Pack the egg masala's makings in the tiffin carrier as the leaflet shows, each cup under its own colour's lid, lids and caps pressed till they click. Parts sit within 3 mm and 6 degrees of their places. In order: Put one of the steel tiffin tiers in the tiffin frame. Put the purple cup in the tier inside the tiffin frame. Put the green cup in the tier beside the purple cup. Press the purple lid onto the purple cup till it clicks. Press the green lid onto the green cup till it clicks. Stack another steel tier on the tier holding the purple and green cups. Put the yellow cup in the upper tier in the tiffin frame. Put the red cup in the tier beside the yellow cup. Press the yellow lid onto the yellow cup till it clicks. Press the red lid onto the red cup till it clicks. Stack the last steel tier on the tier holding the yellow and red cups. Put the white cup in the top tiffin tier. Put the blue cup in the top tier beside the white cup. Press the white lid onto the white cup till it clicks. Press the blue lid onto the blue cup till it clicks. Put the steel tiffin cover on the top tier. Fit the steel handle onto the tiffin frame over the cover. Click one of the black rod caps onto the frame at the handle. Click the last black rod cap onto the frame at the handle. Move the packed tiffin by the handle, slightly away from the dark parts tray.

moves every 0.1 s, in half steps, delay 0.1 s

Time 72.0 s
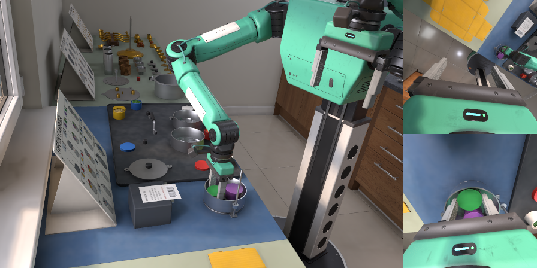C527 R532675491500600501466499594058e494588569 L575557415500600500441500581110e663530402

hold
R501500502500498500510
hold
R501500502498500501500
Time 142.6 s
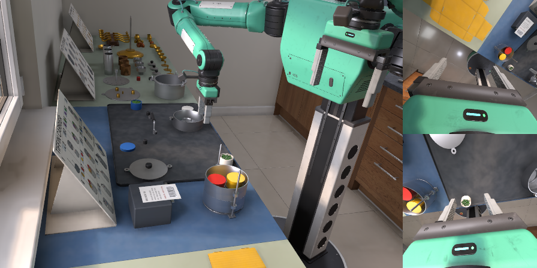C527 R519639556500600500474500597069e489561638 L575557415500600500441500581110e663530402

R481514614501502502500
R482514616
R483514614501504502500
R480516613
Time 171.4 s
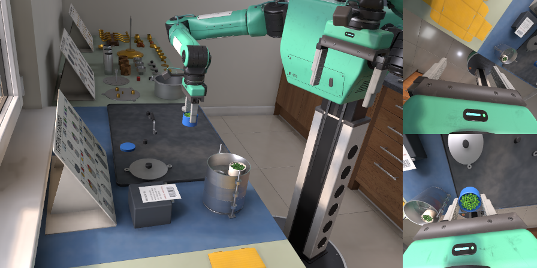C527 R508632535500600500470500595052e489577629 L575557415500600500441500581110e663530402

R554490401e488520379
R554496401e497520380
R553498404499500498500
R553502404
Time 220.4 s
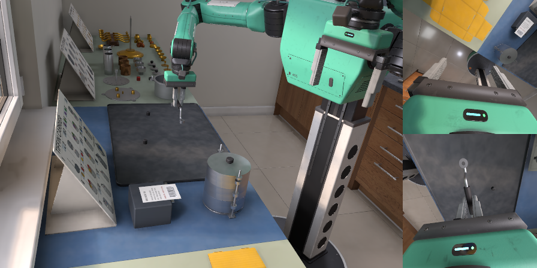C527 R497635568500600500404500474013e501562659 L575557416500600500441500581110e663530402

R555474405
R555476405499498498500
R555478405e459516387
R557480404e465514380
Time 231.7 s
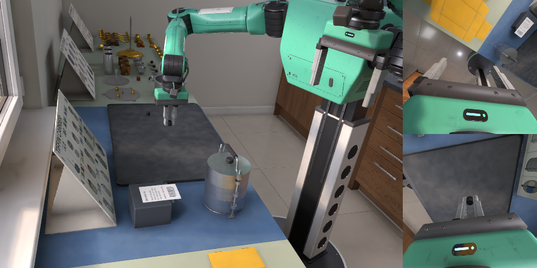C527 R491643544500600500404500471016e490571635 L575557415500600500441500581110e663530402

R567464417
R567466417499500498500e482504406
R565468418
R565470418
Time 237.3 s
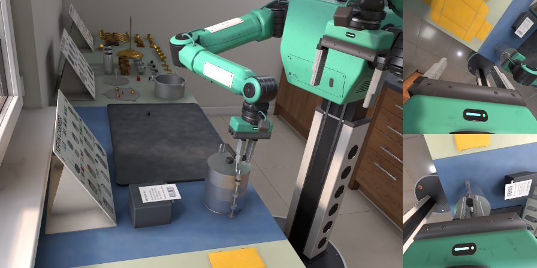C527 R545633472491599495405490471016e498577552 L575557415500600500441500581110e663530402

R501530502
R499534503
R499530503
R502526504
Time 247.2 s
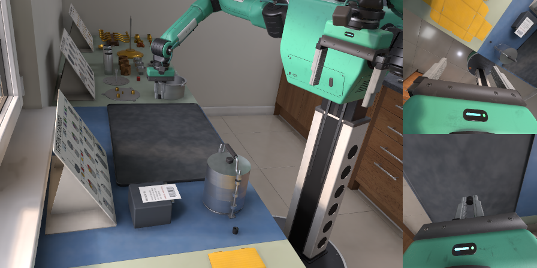C527 R475649618500600500404500471016e524549683 L575557416500600500441500581110e663530402

R554470406
R552470407
R552470407
R552472407
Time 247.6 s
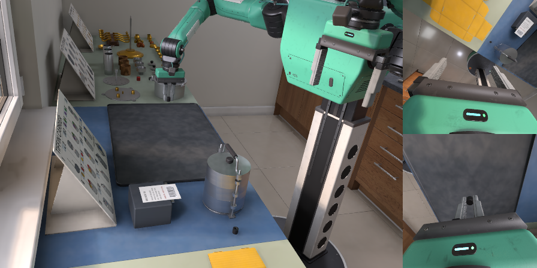C527 R486643598500600500404500471016e518554678 L575557416500600500441500581110e663530402

R552470407e448530448
R553470408
R554470406
R554474408
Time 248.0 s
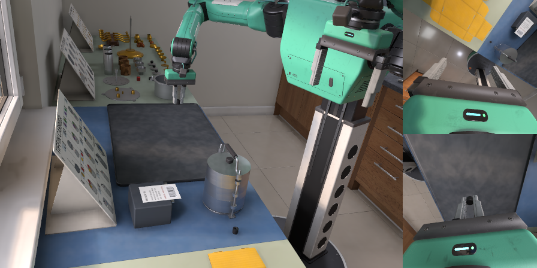C527 R496637578500600500404500470016e508560668 L575557416500600500441500581110e663530402

R554474406
R554476406
R555480403
R555482403499500498500e452528386
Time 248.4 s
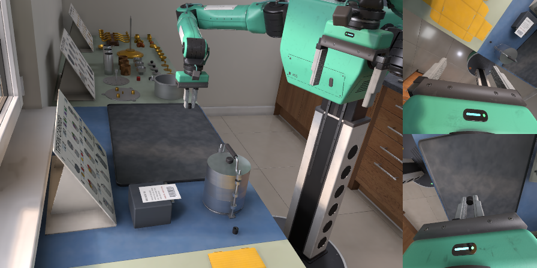C527 R507632558500600500404500470016e496568650 L575557416500600500441500581110e663530402

R555484405
R554488406
R555494405
R554498406
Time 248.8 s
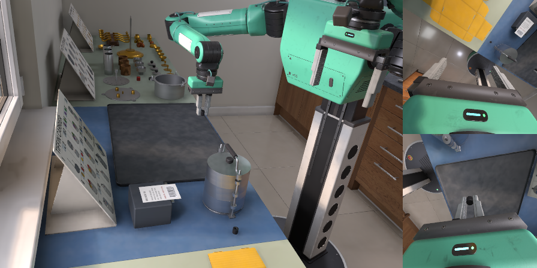C527 R518629538500600500404500470016e488574625 L575557415500600500441500581110e663530402

R554502408
R550508414
R543512428
R531514450
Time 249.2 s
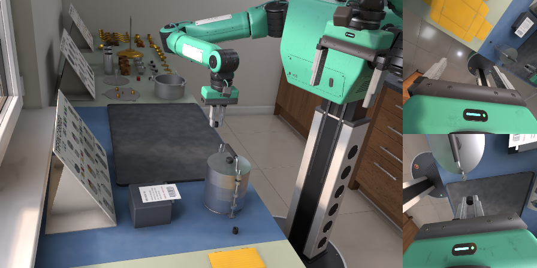C527 R529629518500600500405500470016e486580600 L575557415500600500441500581110e663530402

R517516473
R507510491
hold
hold
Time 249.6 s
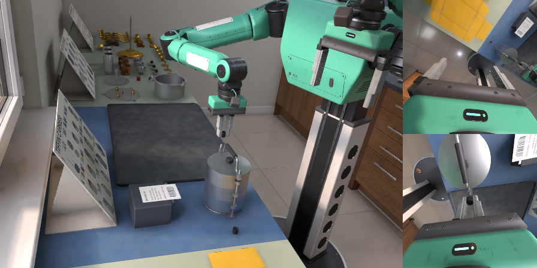C527 R533633510500600500405500470016e488583591 L575557415500600500441500581110e663530402

hold
hold
hold
R500500504
R499500507
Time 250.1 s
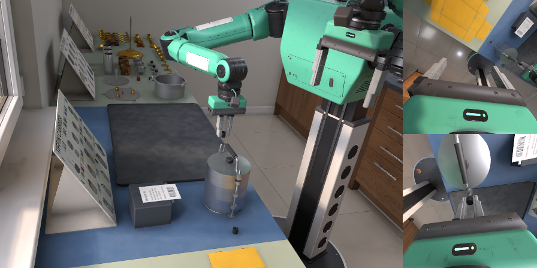C527 R533633510500600500405500470016e488583591 L575557415500600500441500581110e663530402

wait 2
R501498502
hold
R501508502
R503528501
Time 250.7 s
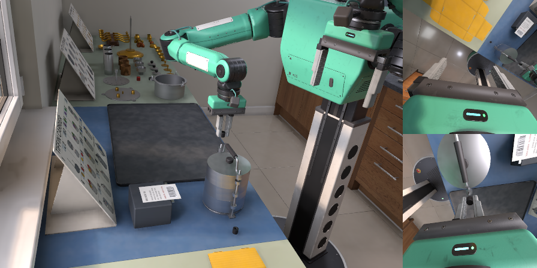C527 R533633511500600500405500470016e488583591 L575557415500600500441500581110e663530402

R505538502500502500500
R503536503
R501528502
R501524502
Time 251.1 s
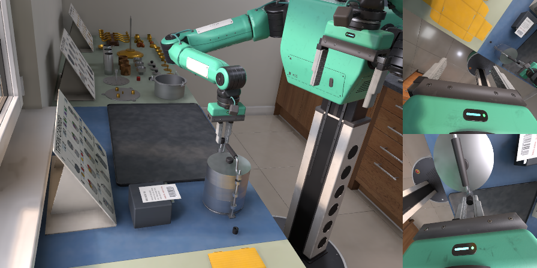C527 R534639511500600500404500471016e489587591 L575557415500600500441500581110e663530402

R501526502
R501534502
R499528498
hold
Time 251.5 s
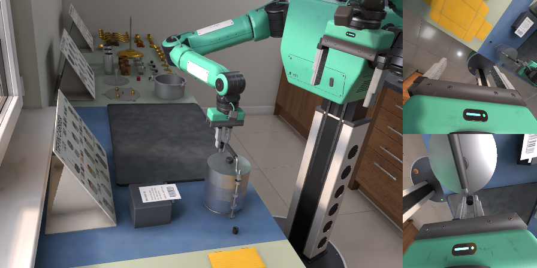C527 R534643511500600501404500471016e490588592 L575557416500600500441500581110e663530402

R499510498
R499504498
R499500498
R499498498
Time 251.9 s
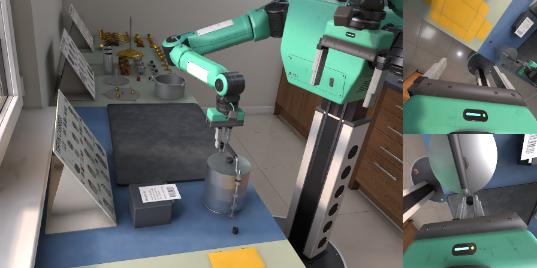C527 R534643511500600501404500471016e489588592 L575557416500600500441500581110e663530402

hold
hold
hold
R501486497
R501472497
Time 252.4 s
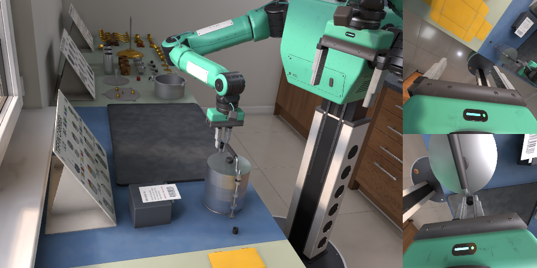C527 R534643511500600501404500471016e489588592 L575557415500600500441500581110e663530402

R500458500
R500448504
R502450506
R502460504
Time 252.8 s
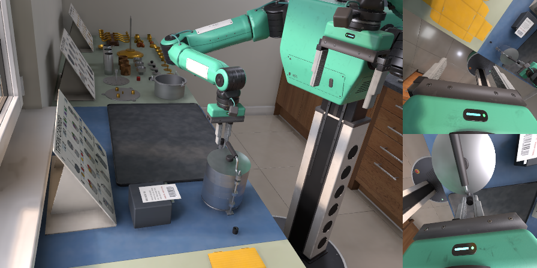C527 R533638510500600501404500471016e489586591 L575557415500600500441500581110e663530402

R501474502
R501476502
hold
hold
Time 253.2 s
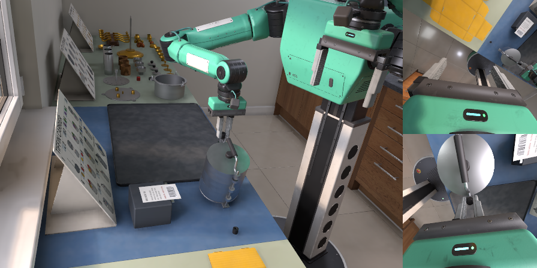C527 R534633510500600500404500471016e488584591 L575557415500600500441500581110e663530402

hold
R499494509
R497498514
R497500519
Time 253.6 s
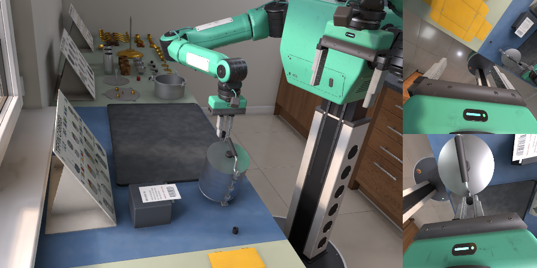C527 R534633511500600500404500471016e488584591 L575557415500600500441500581110e663530402

R495500519
R496502521
R495502524
R495504524
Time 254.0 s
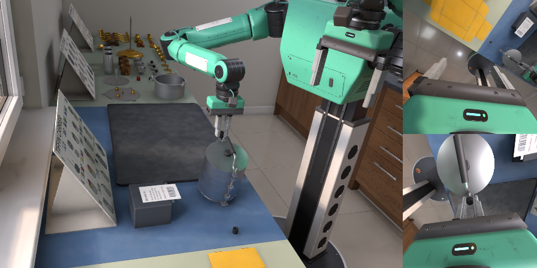C527 R532635514500600499404500471016e488584596 L575557415500600500441500581110e663530402

R494504522
R496504521
R497502519
R496502517
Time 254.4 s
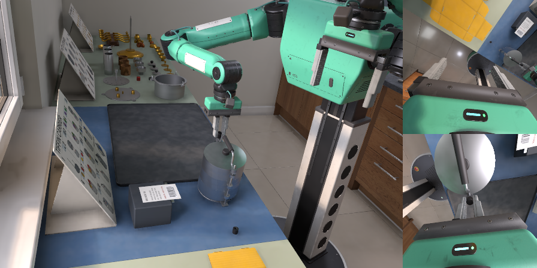C527 R531637518500600500404500471016e488585600 L575557415500600500441500581110e663530402

R496502517
hold
R500494506
hold
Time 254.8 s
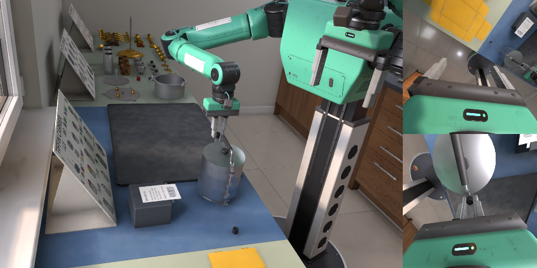C527 R531639521500600499404500471016e488585603 L575557415500600500441500581110e663530402

hold
R503492501
R504492498
R504492494
R505494491e499496483
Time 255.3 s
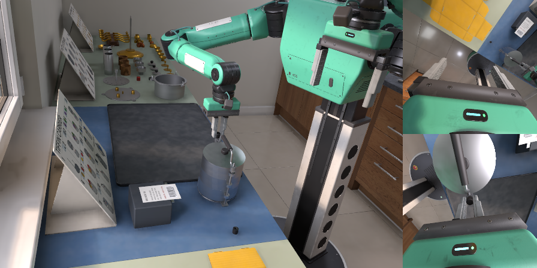C527 R531639520500600500404500471016e488585603 L575557415500600500441500581110e663530402

R506496489e498496486
R505498487e501500487
R501492502500500500500
hold
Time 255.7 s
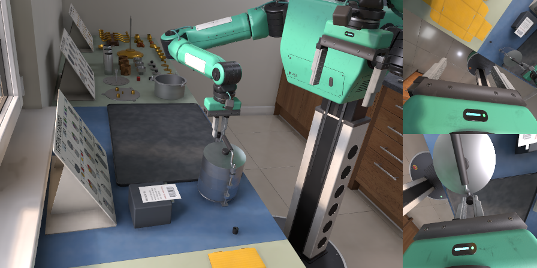C527 R531638519500600501404500471016e488584600 L575557416500600500441500581110e663530402

hold
hold
hold
hold
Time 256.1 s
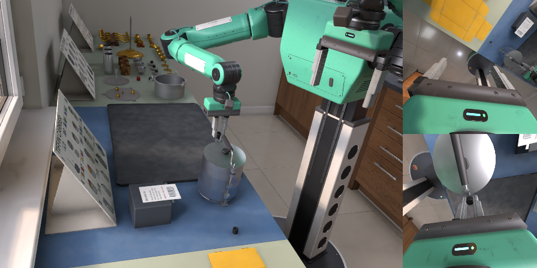C527 R531638519500600501404500471016e488584601 L575557415500600500441500581110e663530402

hold
R502494504
R500496506
R499498509
R499498509
R499498509
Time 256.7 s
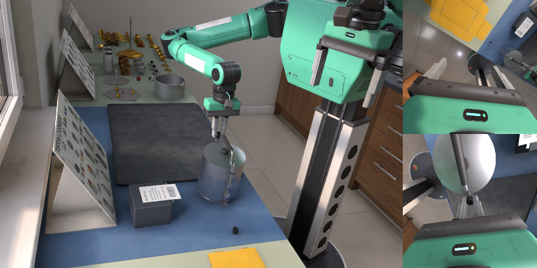C527 R531639520500600501404500471016e488584602 L575557415500600500441500581110e663530402

R499498507
R500498506
R500496506
R500496506
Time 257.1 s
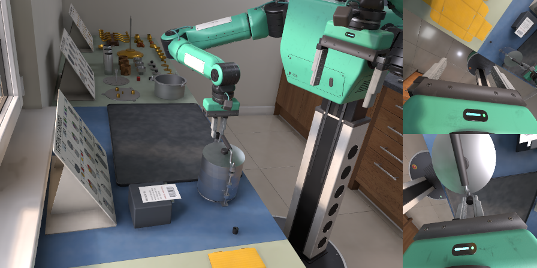C527 R530639521500600501404500471016e488585603 L575557415500600500441500581110e663530402

R500498506
R499498509
R499500509
hold
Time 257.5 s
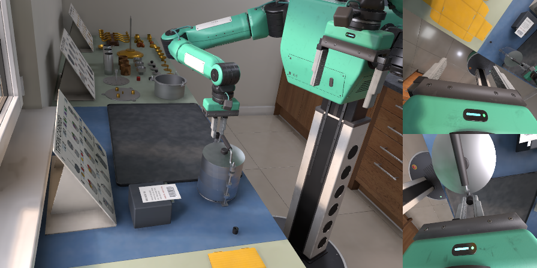C527 R530639521500600500404500471016e488585604 L575557415500600500441500581110e663530402

R501492502500500500500
hold
hold
hold
hold
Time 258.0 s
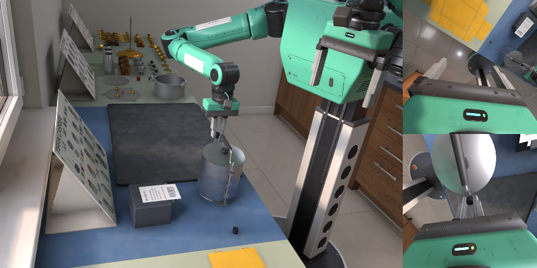C527 R530639521500600500404500471016e488585604 L575557415500600500441500581110e663530402

hold
R502496504501500502500
R500496506
R501498508
R499500509
R500500511
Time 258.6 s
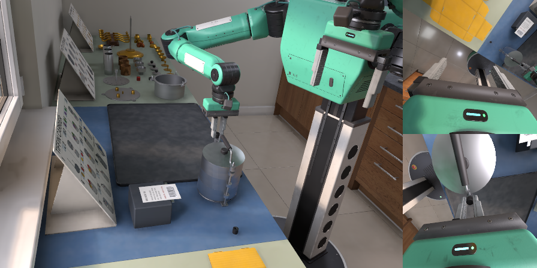C527 R530639521500600500404500471016e488585604 L575557415500600500441500581110e663530402

R498502512
hold
hold
hold
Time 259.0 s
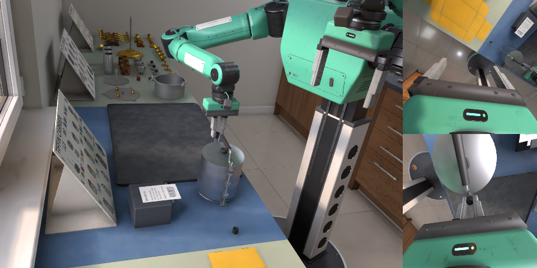C527 R530639522500600500404500471016e488585605 L575557415500600500441500581110e663530402

R500506504503500501524
R501504502
R503500501
R502494499
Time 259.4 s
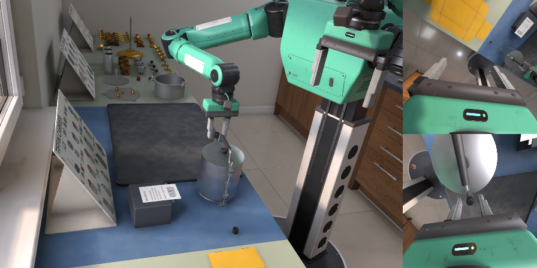C527 R530640522499600501404500471040e488585604 L575557415500600500441500581110e663530402

R503480501
R501462502
R498436505
R492416512
